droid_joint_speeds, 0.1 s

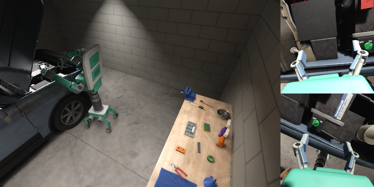R joints 127 27 88 98 -68 -87 78, 474 -89 1143, 26 15 -95, -7 -98 -18, 95. L joints 141 17 45 79 -46 -64 27, 615 170 1103, 32 -8 -95, -22 -98 1, 116. Torso joints 224. Base. Camera -1112 1529 2211, 16 -75 -64, -98 -21 0

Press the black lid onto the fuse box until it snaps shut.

[0.04, 0.20, 0.04, 0.08, 0.25, -0.33, -0.15, 0.16, 0.38, 0.12, 0.02, 0.40, 0.24, -0.38, 0.30, 0.00, 0.005, 0.000, 0.000, 0.00]
